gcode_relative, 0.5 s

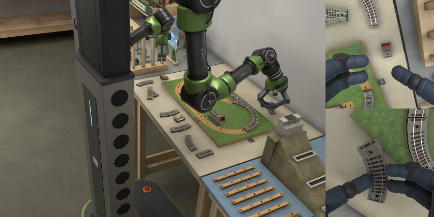R 531 -246 909, 1 -2 -100, -68 73 -2, 16, tips 0 -17 129, 12 16 131, -12 16 131. L 300 270 974, 0 0 -100, 50 87 0, 28, tips 0 23 130, 12 -22 131, -12 -22 131. Base. Camera -514 -960 1663, 47 69 -55, 84 -54 4

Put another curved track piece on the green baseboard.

T1 G91 G1 X-48.7 Y112.7 Z-1.2 A0.0 B-0.2 C35.1 S0.7
T2 G91 G1 X0.0 Y0.3 Z-0.1 A0.0 B0.0 C0.0 S28.1
